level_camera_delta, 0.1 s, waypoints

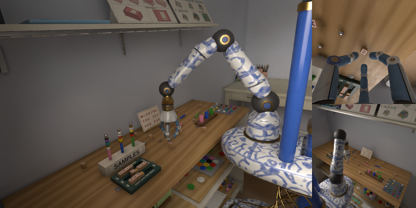R 30 477 877, 0 100 0, 73 0 -68, 31, tips 0 -24 147, 20 12 146, -20 12 146. Base. Camera 546, -3 32 95, 100 9 0

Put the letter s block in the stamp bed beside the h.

R498515504500501500501t500500500i500500500m500500500 B500500500
